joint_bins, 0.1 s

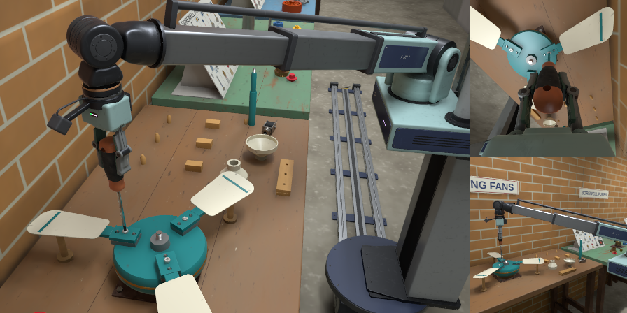R joints -44 102 274 274 0 -102 159, 756 689 1155, 0 0 -100, 91 -41 0, 34. Torso joints 683. Base. Camera 448 1321 1601, 11 -83 -54, -99 -14 2

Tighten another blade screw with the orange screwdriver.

128 128 128 128 128 129 129 67 128 128 128 128
